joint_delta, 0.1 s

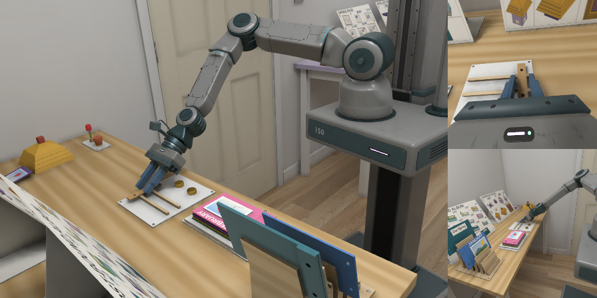R joints -110 -76 -125 102 5 -13 101, 669 -223 27, 81 14 -57, 17 -99 1, 28. Torso joints 542. Base. Camera 939 646 515, -47 -78 -41, -83 55 -9

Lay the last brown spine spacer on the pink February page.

R500500500500500500500472 B500500500
